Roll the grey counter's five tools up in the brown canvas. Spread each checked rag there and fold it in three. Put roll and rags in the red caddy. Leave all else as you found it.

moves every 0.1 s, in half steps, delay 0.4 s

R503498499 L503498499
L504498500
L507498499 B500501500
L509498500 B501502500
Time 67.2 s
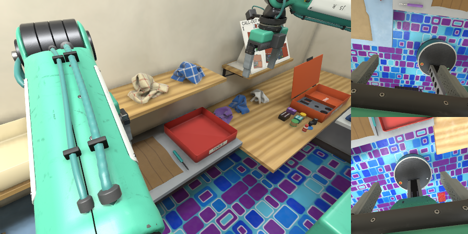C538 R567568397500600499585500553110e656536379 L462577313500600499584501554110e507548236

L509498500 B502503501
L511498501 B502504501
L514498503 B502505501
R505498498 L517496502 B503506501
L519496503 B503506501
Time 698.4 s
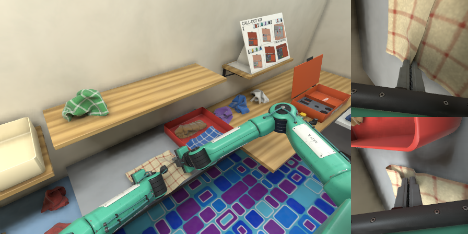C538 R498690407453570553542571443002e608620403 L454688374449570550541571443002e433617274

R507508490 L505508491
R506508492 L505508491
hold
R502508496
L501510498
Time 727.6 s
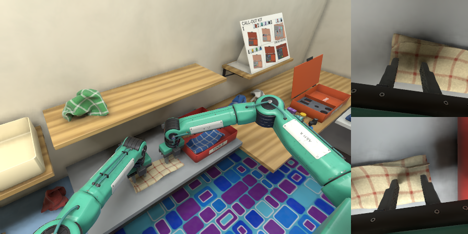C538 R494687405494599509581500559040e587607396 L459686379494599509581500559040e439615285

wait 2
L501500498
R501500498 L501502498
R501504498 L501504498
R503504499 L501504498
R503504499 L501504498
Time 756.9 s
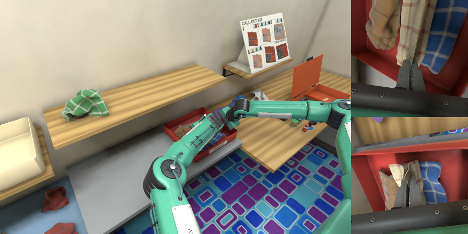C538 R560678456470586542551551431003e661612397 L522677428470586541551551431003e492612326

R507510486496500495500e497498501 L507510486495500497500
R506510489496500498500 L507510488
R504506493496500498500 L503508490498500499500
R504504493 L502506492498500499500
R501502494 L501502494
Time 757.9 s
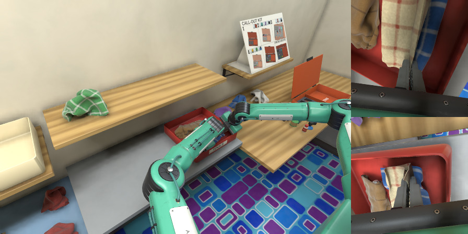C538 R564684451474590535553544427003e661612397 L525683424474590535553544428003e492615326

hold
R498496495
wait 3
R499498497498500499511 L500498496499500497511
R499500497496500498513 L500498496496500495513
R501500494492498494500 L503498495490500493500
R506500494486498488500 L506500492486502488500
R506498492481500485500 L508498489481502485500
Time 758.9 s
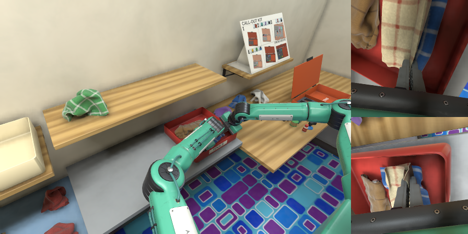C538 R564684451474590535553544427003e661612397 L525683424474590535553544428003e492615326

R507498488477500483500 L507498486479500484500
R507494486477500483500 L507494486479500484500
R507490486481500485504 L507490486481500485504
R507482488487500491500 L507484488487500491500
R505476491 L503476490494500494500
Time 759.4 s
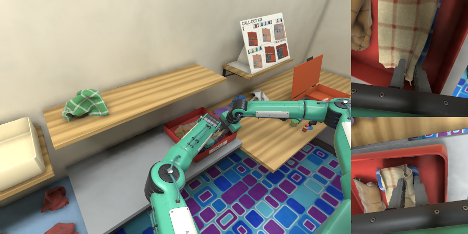C538 R564684450483596523557529423016e655611399 L527683422483596523556528422016e494619327

R503466495504500502500 L502466492502500501500e503480499
R501458494509500505510 L501462494508500506510e497468496
R502450492514500507500 L502452492513500509500
R506446489515500510500 L503446490515500510500
R507440488516500513500 L507438488517500511500
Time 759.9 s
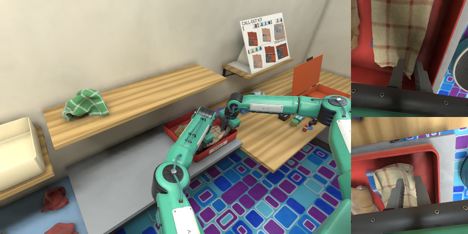C538 R566681448492599510559513420020e652609399 L528680420493599511558513420020e496620327

R510436485518500514510e539490482 L508434484518500514510
R512434481517500511500e541484479 L510432481516500513500
R513432480515500510500 L511432479515500510500
R514432478515500510500 L514432478515500510500
R515434476513500509500 L515432476513500509500e503452486
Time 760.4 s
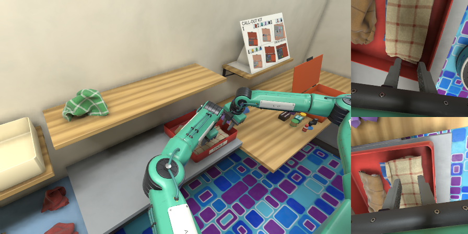C538 R567668446483596522557528423030e661607396 L529667418484596522557527422030e491608325

R514440478511500508500 L514440478511498508500
R510450481508500506500 L510450481508498506500
R507468488505500503500 L507468488505500503500
R502482492504500502500 L504484493
L500494496
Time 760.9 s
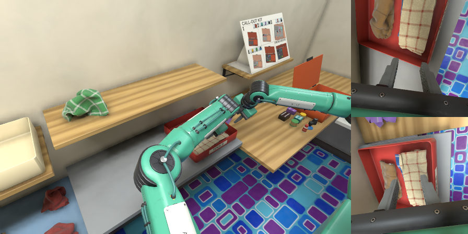C538 R571650441473589536553545428040e673604390 L533648413474590536553545427040e489594320

L499496497
hold
hold
L497494494501502503505
L492488489
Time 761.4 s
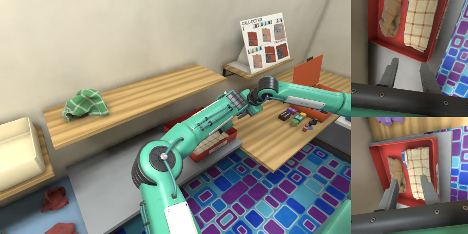C538 R573642439470586541552550431040e677604387 L535641411471587540552549430040e489589318

L484474478499506506500
L477458467497510510500
L468444458496512512500e473464470
L460436452496514512513e468456463
L455436452497516514500
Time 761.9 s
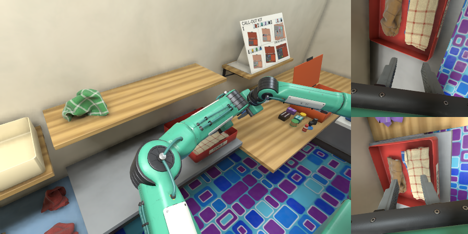C538 R573642439470586540552550431040e677604387 L534639409470586541550550429045e488588317

L454438455496516516500
R501498498 L447444463492518519500
L441448471491522518500
L437452474491522518500e470478462
L436452475492522519500
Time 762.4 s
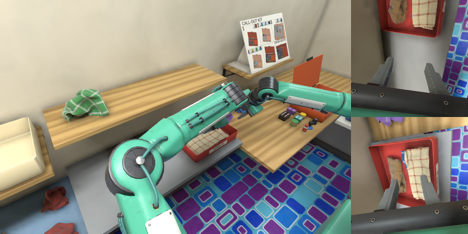C538 R573642438470586540552550431040e677604387 L522622397464583542531553421058e478576305

L439452474492522519500
L436454475492522519500
L435454477492522519500
L435454477492522519500e475486462
L438452476491522520500
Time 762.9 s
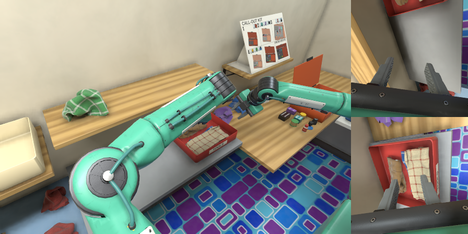C538 R573642439470586540552550431040e677604387 L505609390459580543504549413058e469570294

L438454476491522520500
L436458480491522518500
L434462483491522518500
L434470492492520519500e481500472
L433478498492520519500e483502480
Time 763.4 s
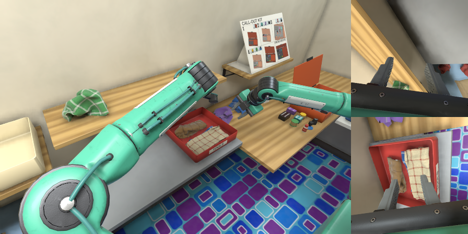C538 R573642439470586540551550431040e677604387 L488596384454576546476540411058e461566282

L433486503491518518500e484508487
L432490505490516519500
L433492507490518519500
L432492509491518518500
L433492507491516518500
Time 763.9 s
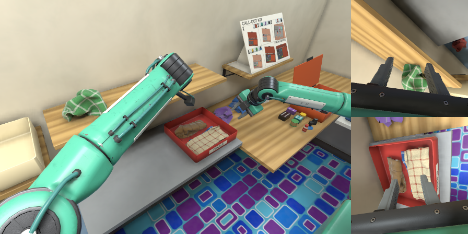C538 R573642439470586540551550431040e677605387 L469589383451572548454525415058e455567274

L435492507491516518500
L444492504494514515500
L455494503495512513500e494504494
L472496501495508509500
L488494498
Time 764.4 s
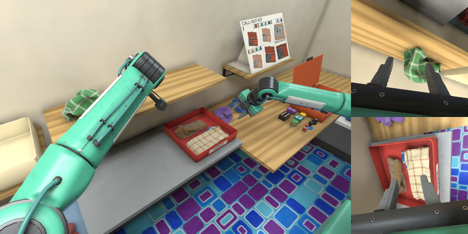C538 R573642439470586540552550431040e677605387 L453587386447569549439508422058e452569273

L495498497
hold
hold
hold
L499500497500500500494
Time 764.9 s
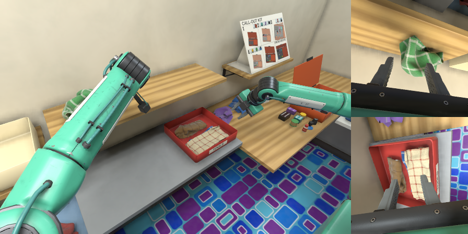C538 R573642439470586540552550431040e677605387 L444586387445567550432500426058e450570271

L498502499
L494508503
L487516507
L483524511
L480528517
L480528517
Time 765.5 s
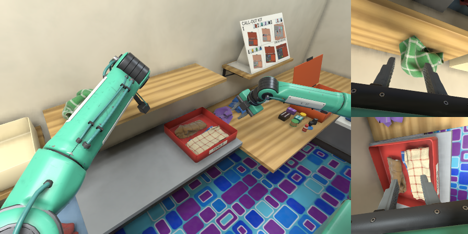C538 R573642439470586540552550431040e677605387 L443588388445567550432500426052e450571272

L481528515500500500497
L481524515
L482522513
L483520511
L484518509
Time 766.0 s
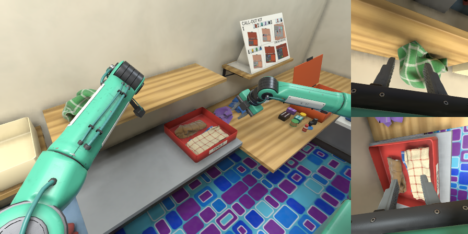C538 R573642439470587540552550431040e677605387 L438595393445567550432500426052e449575275

L484518509
L485516510
L487512507e503506511
L491510504
L495504502
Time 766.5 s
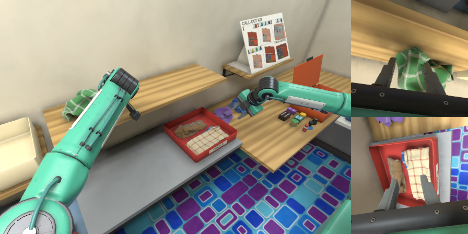C538 R573642439470586540552550431040e677605387 L434601397445567550432500426049e448579278

L497502501
hold
hold
hold
L500498496502500501460
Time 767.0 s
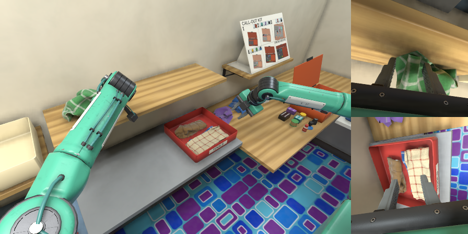C538 R573642439470586540552550431040e677605387 L431604399445567550432500426049e448580280

L500498496500500500460
L500498496500500500461
L499498497
hold
hold
hold
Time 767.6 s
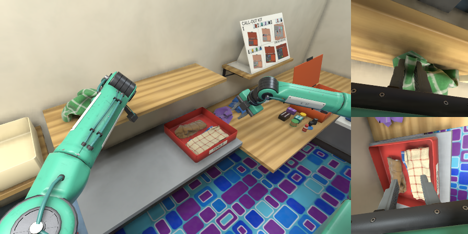C538 R573642439470586540552550431040e677605387 L431604399445567550432500426008e448581280

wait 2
L500494496
R500496496499500502500 L500488496
R504494493498502504500 L500478496
R506490492498502508500 L500466496501500498500
R507488490496500512500 L500452496
R509486487495502513500 L501444494
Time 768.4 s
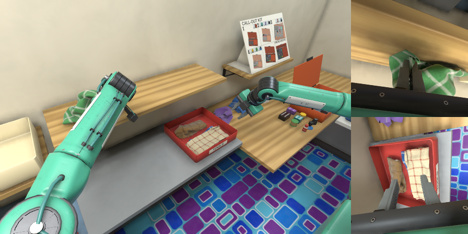C538 R573642439470587540551550430040e677605387 L431604399445567550432500426003e448580280

R513484484493502517500 L501442494
R514480482494502520500 L500442496e522480509
R515480481494502520500 L500440496e524478510
R515480481492502519500 L503436495502502501500e522480509
R514480482492502519500 L508438493503502499500
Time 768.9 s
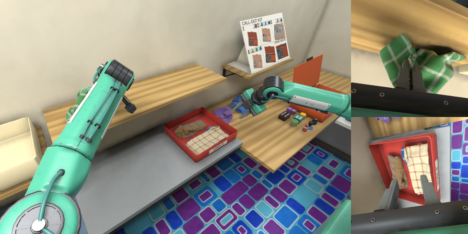C538 R575640437464585538546552428040e681607385 L431594399446567550432500426003e451577280

R512480481492502519500 L511434492504502497500
R512480481491502520500 L515430492505504496500
R510482481490500519500 L518428491505506496500
R507482479489500517500 L521426491505504496500
R502482479487500516500 L521428491505504496500e536474512
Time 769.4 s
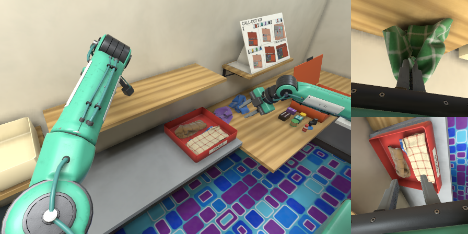C538 R579636433449579533535554423040e690613379 L432578399446567551432501427003e456571282

R501482478487498516500 L523430492505506496500
R501482478485498515500 L525430491505506496500
R500482475485498515500 L534440491506506494500
R499480477485498515500 L544450489506508492500
R499480477485498515500 L559464486507512488500
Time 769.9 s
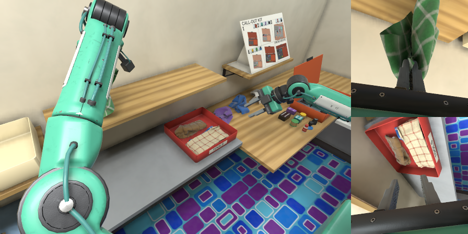C538 R581631427435572525524550417040e697618374 L438556397452567556429507430003e466564284

R500480475485498515500 L575474483506516485500
R500480475485498515500 L581482484507516483500e495490484
R500480475485498515500 L583484485507516483500
R499482477485498515500 L585484484507516483500
R501482478485498515500 L585486484507516483500
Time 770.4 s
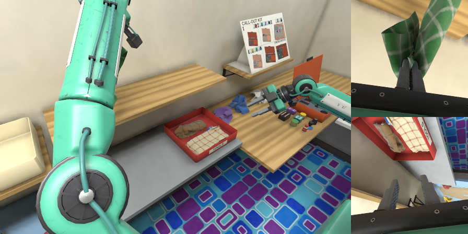C538 R581626422426565515519542411040e699620371 L449543396461568562424515436003e470560285

R501480478485498515500 L583490485507516483500
R499480477485498515500 L578496485504516484500
R499480477485498515500 L575506487500516487500e500502504
R501480478485498515500 L570514492497514489500e505502507
R501480478485498515500 L567518493495512488500e504506514
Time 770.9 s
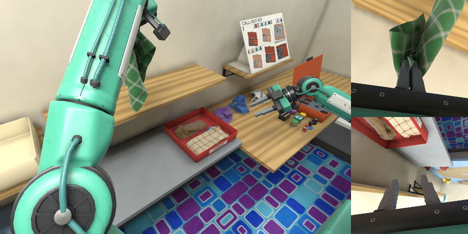C538 R582621416417556505515531406040e702622368 L473539392481568571419531449003e468558280

R501480476485498515500 L565520492495512488500e503508515
R501480476485498515500 L564522491494514490500e503510515
R501480478485498515500 L564524491494514490500e502510517
R501480478485498515500 L565524493494512490500
R501480478485500515500 L563522492494512490500
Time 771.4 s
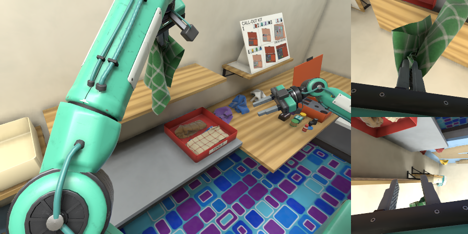C538 R582616411410543497513519403040e704625366 L493542390499569572418541460003e467559280

R501482480486500513500 L563520492495512488500
R500484482489498512500 L561520492495512488500
R500486487493498510500 L554518492496510491500
R501490489494498506500 L542514493497508494500
R500494491 L528508494497506496500e507502508
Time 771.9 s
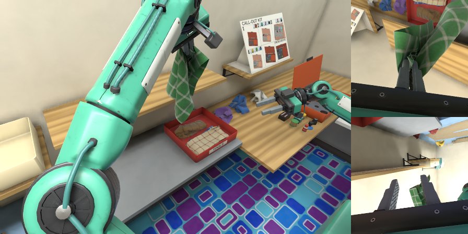C538 R582611406405529491512507401040e707627362 L511549389514573567418546467003e468561284

R498496495499500502500 L514504494499504497500
R498496495
hold
R499498497500500500500 L499498497
hold
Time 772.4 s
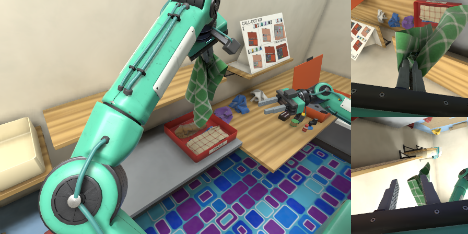C538 R582609403403521488513500401040e708629361 L525553389525574562419551472003e469563288

hold
hold
hold
hold
hold
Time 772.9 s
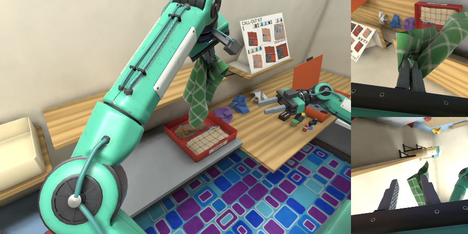C538 R582609403403521488513500401040e708629360 L525554389526574562419551472003e469563288

hold
hold
hold
hold
hold
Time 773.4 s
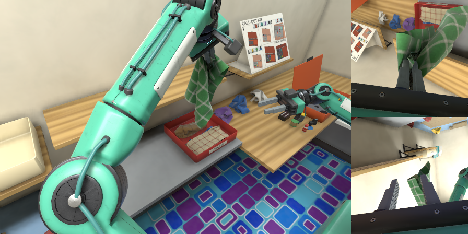C538 R582609403403521488513500401040e708629361 L525554389526574562419551472003e469563288

hold
hold
hold
hold
hold
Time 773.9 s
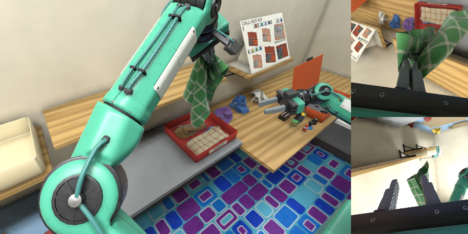C538 R582609403403521488513500401040e708629361 L525554389526574562419551472003e469563288

hold
hold
hold
hold
hold
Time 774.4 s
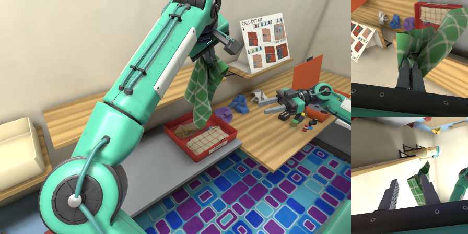C538 R582609403403521488513500401040e708629361 L525554389526574562419551472003e469563288

R498498495 L500500496
R497500494499500502500 L500502496
R490502493500498504500 L497510496
R487506491499496506500 L499518497
R480508487497496510500 L499526497
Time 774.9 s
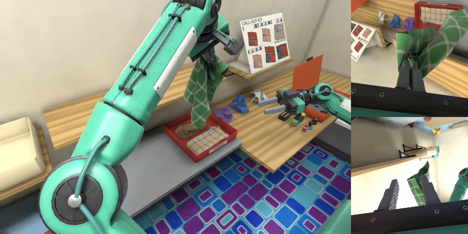C538 R582609403403521488513500401040e708629361 L525554389526574562419551472003e469563288

R474510484498496512500 L500530496
R473512483499494515500 L500532496
R473514483499494515500 L500532496e487512500
R473514483497494514500 L500534496e487512500
R473512483497494514500 L500534496e486516501
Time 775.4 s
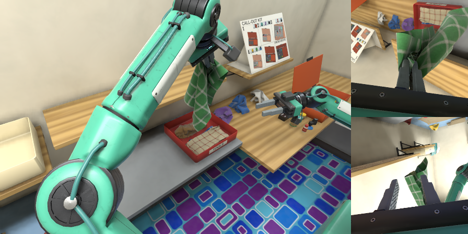C538 R579611401402514485515499401040e707628361 L525559389526574562419551473003e466567288

R473512483497494514500 L499534497e487516502
R474512484497494514500 L499532497
R481510485499494511500 L499526497
R486506488500496509500 L500520496
R491502491 L500512496
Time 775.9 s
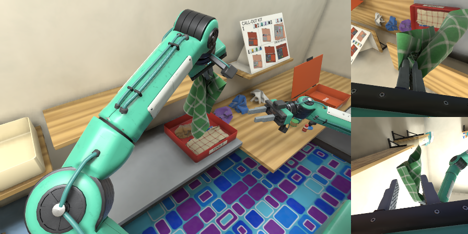C538 R571615397402500479521499402040e705627364 L526569389526574562419552473003e461570287

R495500493499498502500 L500504496
hold
hold
hold
R499498497
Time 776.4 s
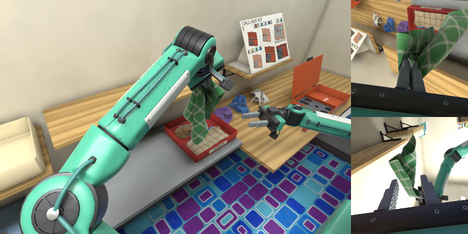C538 R567617395403492476524500403040e703626367 L526575389526574562419552473003e459573287

hold
hold
hold
hold
hold
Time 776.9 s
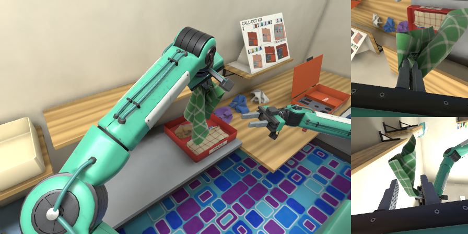C538 R567617395404491475525500403040e703625367 L526575389526574562419551473003e459573287

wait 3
R499498497 L499498497500498500500
R496498498 L499498497500496500500
R491500500501500503500 L499498497500492500500
R484500501 L497498496500486500500
R480500503500502504500 L497498496500480500500
R478500504500502504500 L500498496500476500500
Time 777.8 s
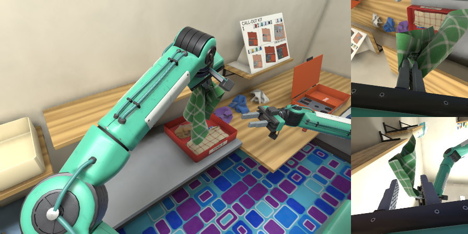C538 R567617395404491475525500403040e703625367 L526575389526574562419551472003e459573287

R475502505498502504500e479482523 L502498496500474500500e518474491
R475502505497502505500 L500500496500474500500
R475500505500502504500 L498498495500472500500
R475504505500502504500 L499498497500472500500
R475502505500502504500 L499498497500472500500
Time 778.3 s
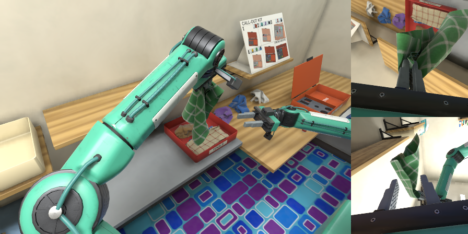C538 R561618396404488476524500403040e699622372 L525575389514574565425551458003e463567285

R475502505500500504500 L500498496500472500500
R476500503499500506500 L498498495500472500500e531474501
R476500503 L500498496500472500500
R477502506500502504500 L500498496500472500500
R475502505499502506500 L499498497499474502500
